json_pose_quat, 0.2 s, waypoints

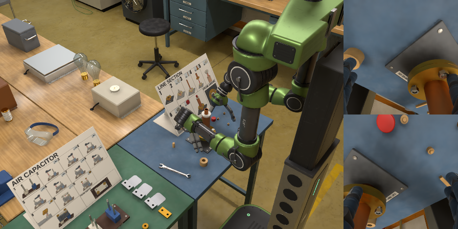R 400 -101 953, -24 20 -95, -65 -76 0, 126, tips 0 -68 148, 12 74 146, -12 74 147. L 397 83 953, -23 -20 -95, 65 -76 0, 126, tips 0 79 143, 12 -74 147, -12 -74 146. Base. Camera -355 1051 2200, 52 -54 -66, -74 -67 -4
{"right": {"position": [0.400, -0.101, 0.953], "rotation": [0.055, -0.926, 0.342, 0.148], "gripper": 0.126, "thumb": [0.000, -0.068, 0.148], "index": [0.012, 0.074, 0.146], "middle": [-0.012, 0.074, 0.147]}, "left": {"position": [0.397, 0.083, 0.953], "rotation": [0.055, 0.927, 0.341, -0.145], "gripper": 0.126, "thumb": [0.000, 0.079, 0.143], "index": [0.012, -0.074, 0.147], "middle": [-0.012, -0.074, 0.146]}, "base": [0.000, 0.000, 0.000]}

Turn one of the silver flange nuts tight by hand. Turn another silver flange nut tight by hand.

{"right": {"position": [0.413, -0.082, 0.953], "rotation": [0.053, -0.927, 0.340, 0.148], "thumb": [0.000, -0.074, 0.146], "middle": [-0.012, 0.074, 0.146]}, "left": {"position": [0.408, 0.076, 0.954], "rotation": [0.054, 0.929, 0.337, -0.147], "thumb": [0.000, 0.073, 0.145], "index": [0.012, -0.073, 0.146]}}
